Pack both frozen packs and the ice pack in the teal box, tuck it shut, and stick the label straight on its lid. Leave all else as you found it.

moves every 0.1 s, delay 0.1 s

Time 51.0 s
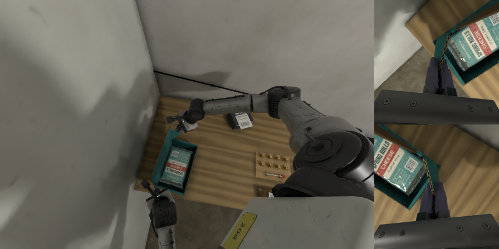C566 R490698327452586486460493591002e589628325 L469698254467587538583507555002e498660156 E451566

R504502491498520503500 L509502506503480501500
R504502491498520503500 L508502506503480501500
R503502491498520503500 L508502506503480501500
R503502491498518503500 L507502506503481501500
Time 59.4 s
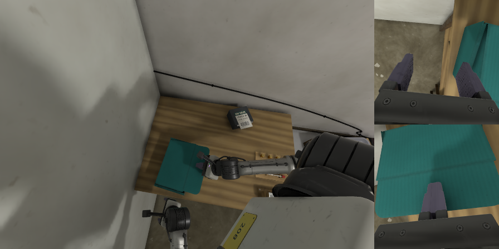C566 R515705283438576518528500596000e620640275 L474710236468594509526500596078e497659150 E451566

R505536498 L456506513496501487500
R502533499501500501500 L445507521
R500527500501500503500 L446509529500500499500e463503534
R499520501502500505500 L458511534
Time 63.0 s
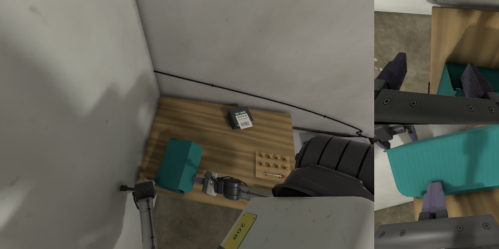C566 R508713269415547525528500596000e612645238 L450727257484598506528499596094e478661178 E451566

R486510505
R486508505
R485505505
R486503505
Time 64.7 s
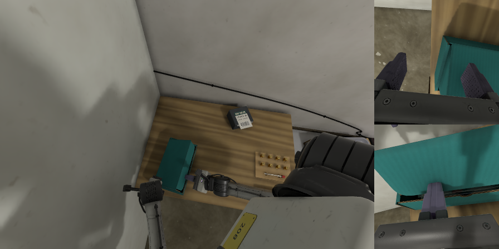C566 R500717272415546525528500596000e604650241 L464703255484599505529499596094e486661172 E451566

L523504495
L511516498
L505520498
R499500500 L506517498
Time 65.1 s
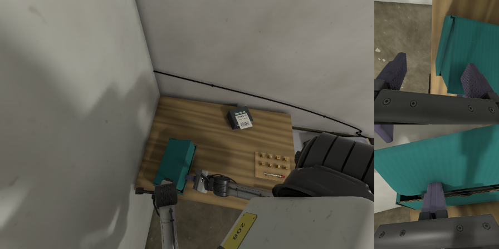C566 R500717272415546525528500596000e604650241 L475703253484599505529500596094e492661169 E451566

R506499498 L507514498
R512498496 L506512498
R517498495 L505512499
R517497496 L505513499
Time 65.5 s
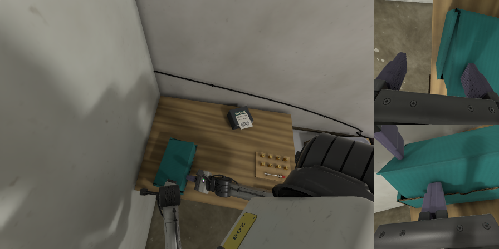C566 R502717271415547525528500596000e606649240 L477709252484599505529500596094e494661168 E451566

R515494501 L504514499
R512490507 L504515499
R510488510 L503516499
R509488510 L503516499
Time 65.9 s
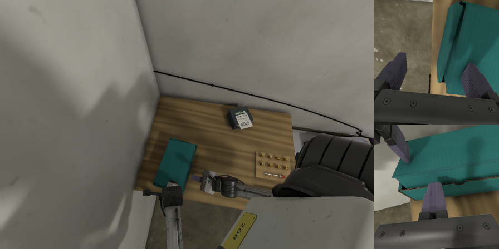C566 R508714271415547525528500596000e611645240 L479715252484599505529499596094e495661168 E451566

R509487510 L502517499
R509488510 L501516499
R505492506 L500510500
R501497502 L499504500
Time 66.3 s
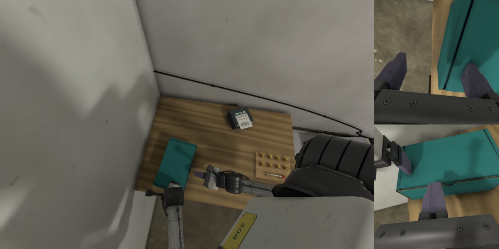C566 R512709275415547525528500596000e616643244 L480721251484599505529499596094e495661169 E451566

hold
R500500500
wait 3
R500500501
hold
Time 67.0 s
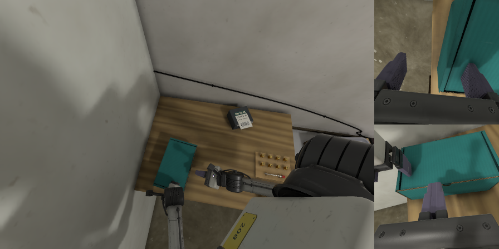C566 R512708276415547525528500596000e617642245 L480722251484599505529499596094e495661169 E451566

hold
hold
L499483500e498500498
L500466500e500500496
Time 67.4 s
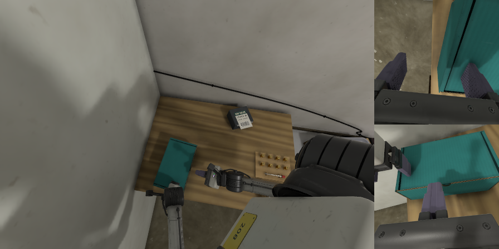C566 R512708276415547525528500596000e617642245 L480722251484599505529500596094e494661169 E451566

L500457500e502500497
R500500500 L501461500e503500499
L501474500
hold
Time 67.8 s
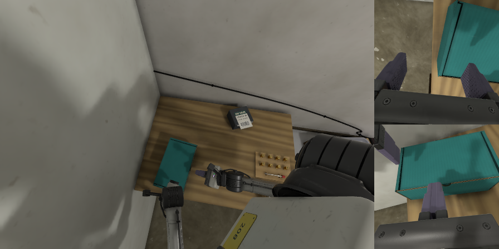C566 R512708276415546525528500596000e617642245 L480706251484599505529500596094e495661167 E451566

hold
L500500500
B500500499
B500500489
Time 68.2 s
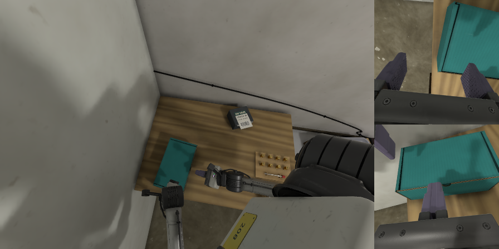C566 R512708276415546525528500596000e617642245 L480705251484599505529500596094e495661168 E451566

B500500471
B500500454
B500500447
B500500453
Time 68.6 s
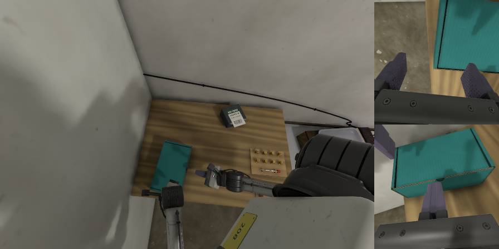C566 R512708276415547525528500596000e617642245 L480705251484599505529500596094e495661168 E451566

B500500470
hold
hold
hold
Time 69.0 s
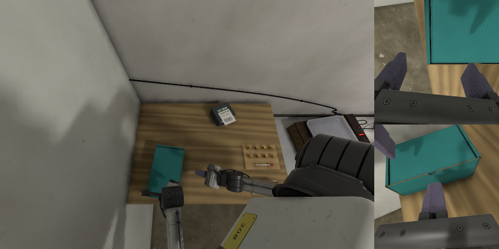C566 R512708276415546525528500596000e617642245 L480705251484599505529500596094e495661168 E451566

hold
hold
R515503518509501494536
R531505536518502487500
R541506547523502484500
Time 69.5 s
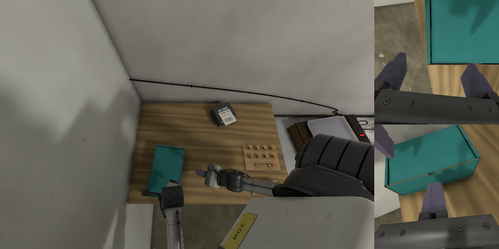C566 R514709279416548527529496596000e618642245 L480705251484599505529500596094e495661168 E451566

R540506547523502484500
R539507546523503484500
R539506545523503483500
R540506546524503483500
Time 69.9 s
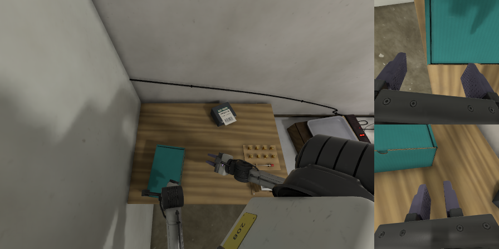C566 R532711300431553548526455586034e619640240 L480705251484599505529500596094e495661168 E451566

R540505547524503483500
R539505546523503484500
R539504546523503484500
R539504546523503484500
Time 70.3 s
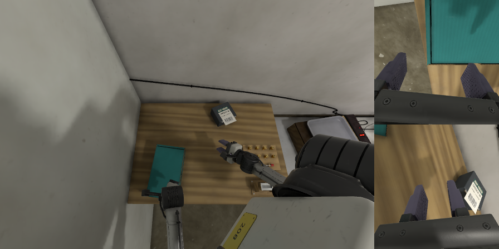C566 R548713319444548568514425565036e609644232 L480705251484599505529500596094e495661168 E451566

R538504545523503484500
R537505543523503484500
R534507539522503484500
R526518530517502488500
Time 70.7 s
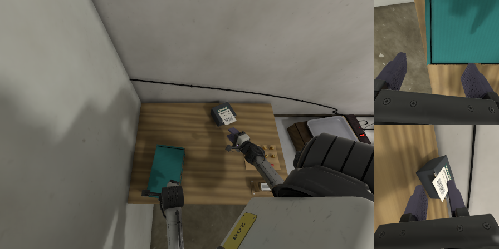C566 R562715335455537581499409541036e594652231 L480705251484599505529500596094e495661168 E451566

R518526521510501493500
R509520511504501497500
R503508504
R500502500
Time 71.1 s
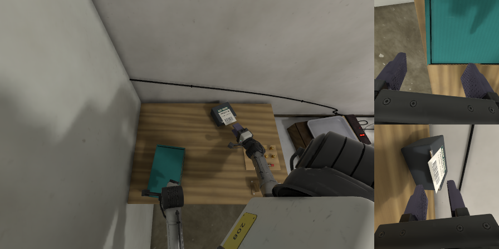C566 R570722344460528587489404525036e580658241 L480705251484599505529500596094e495661167 E451566

hold
R498500502
R495502509
R492505515
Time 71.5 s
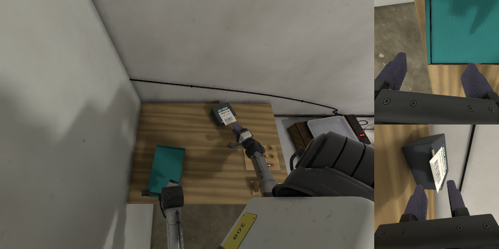C566 R570723344461528588488404526036e580658241 L480705251484599505529500596094e495661168 E451566

R491506519
R492506517
R494505515500500500500
R494504514
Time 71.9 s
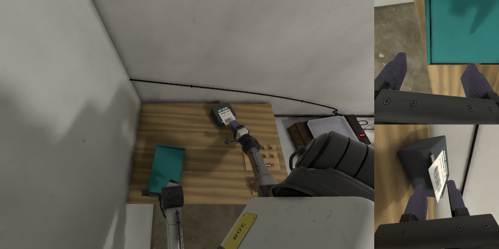C566 R567725351461528588488404525036e577660248 L480705251484599505529500596094e495661168 E451566

R496503509
R498501504
hold
R500500499500500500464
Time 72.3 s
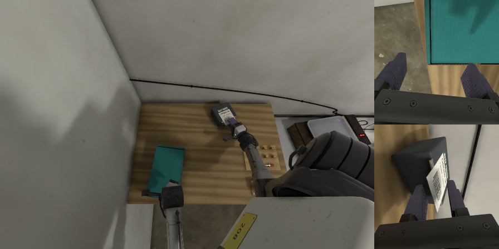C566 R565726355460528588489404525036e576660253 L480705251484599505529500596094e495661167 E451566

hold
hold
hold
hold
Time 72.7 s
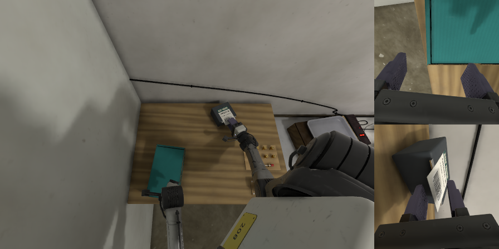C566 R565726355460528588489404525031e576660252 L480705251484599505529500596094e495661168 E451566

hold
hold
hold
hold
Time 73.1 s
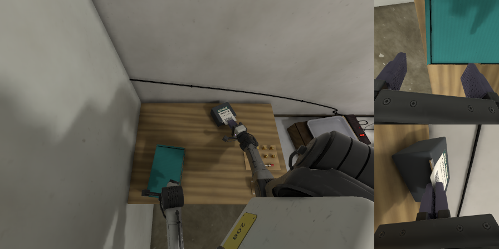C566 R565726355460527588489404524001e576660252 L480705251484599505529500596094e495661168 E451566

hold
hold
R503479495 L495500499499508500460
R504453489 L490499499498517499460
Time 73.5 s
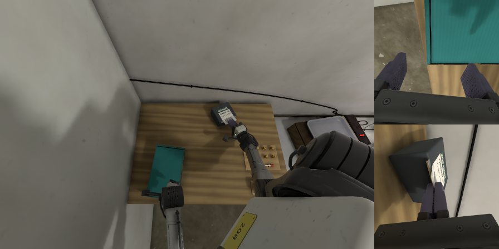C566 R565723355460526588489404524000e577660250 L479705251484599505532500595094e494661167 E451566

R499442480499498499500e540483453 L487499498497521499460
R487451475500495500500 L488500499497522499460
R469468470501490501500 L486499501497522499460
R455485462501484501500 L486499500497522499460
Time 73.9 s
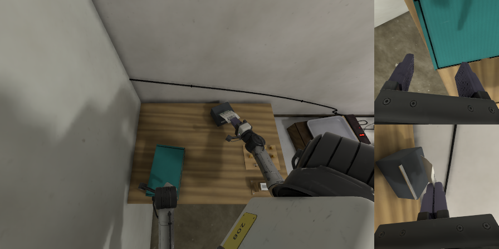C566 R560704345455527585487404524000e591653234 L474704251487599506559503581063e484661167 E451566

R445497455501481502500 L487500499497522499460
R440501453501480502500 L487500499497522499460
R439503453501480502500 L487499500497522499460
R440504453501479501500 L486499499497522499464
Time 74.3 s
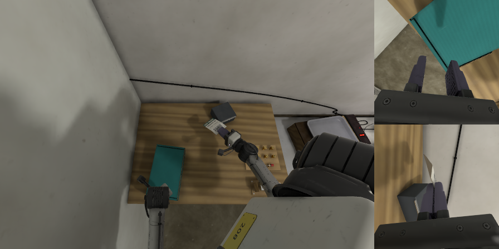C566 R537703327434525570483403519000e591651227 L469704251490599505581505558027e473661167 E451566

R440504453501479501500 L487500499497522499500
R441503453501480501500e494501496 L487500499497521499500
R441503452501480501500e491502498 L487499500497522499500
R441503452501480501500 L487499499497522499500
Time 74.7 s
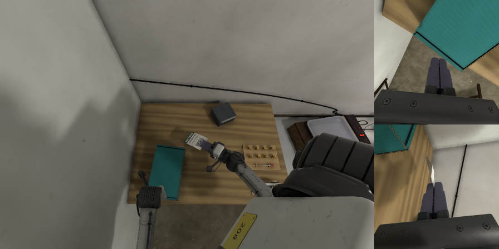C566 R516705310418524552480403513000e590651225 L464704251492600504594506534000e466659167 E451566

R441504452501479501500 L486499500497522499500
R442504452501480501500 L487500500497521498500
R442504452500480501500 L487499500497522499500
R444504453500480501500e482509512 L487499499498521499500
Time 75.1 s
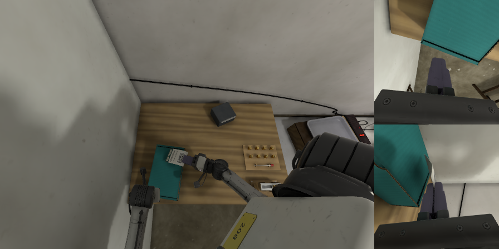C566 R489706288406522525479402506000e584654228 L458704250495600501600505499000e454656168 E451566

R464503469501486501500e486507509 L491499499499514499500
R485501487
hold
hold
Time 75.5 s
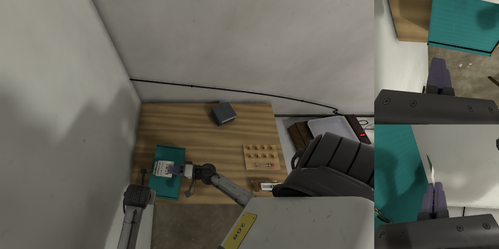C566 R480707280403521513479402502000e580655230 L456703250496600501599504486000e450655168 E451566

R501511500 L503506517
R503520500 L506512534
R505522502 L509514545
R505518502 L508513544
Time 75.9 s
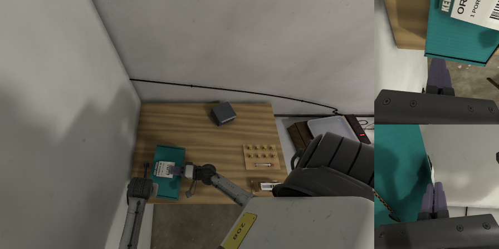C566 R481712280403521513480402502000e578656230 L457707259496600501599504487000e452655175 E451566

R504517499 L508514542
R505515499 L508515541
R503509500 L507518536
L506520528
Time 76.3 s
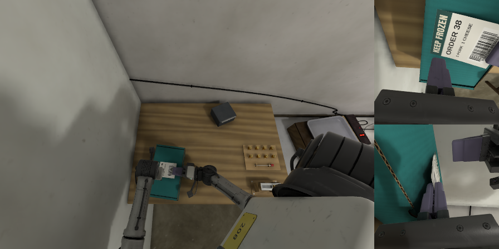C566 R483719280403521513480402502000e575657232 L461714278496600500599504487000e458653197 E451566

L504521517
L502519508
L500515502
L500511501
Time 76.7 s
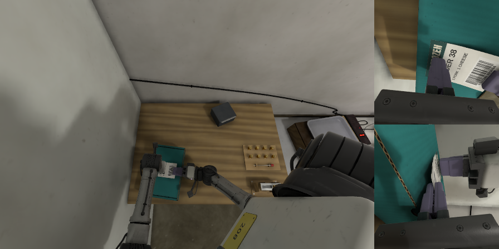C566 R483719280403521513479402502000e575657232 L462722282496600501599504487000e461652204 E451566

L500506500
hold
hold
R500500500500500500514
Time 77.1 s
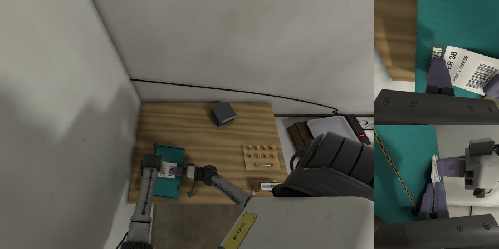C566 R483719280403521513480402503000e575657232 L462722282496600501599504487000e462652204 E451566

R500499500
hold
R500498500
R500498500
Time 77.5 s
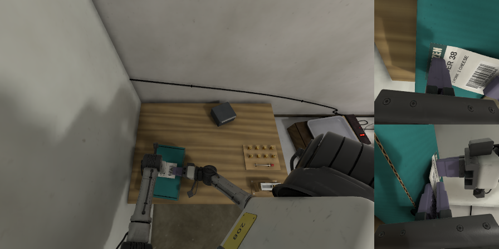C566 R483718280403521513480402503014e575657232 L462722282496600501599504487000e461652204 E451566

R502498500 L500503500
R511496499
R523495498
R536501496
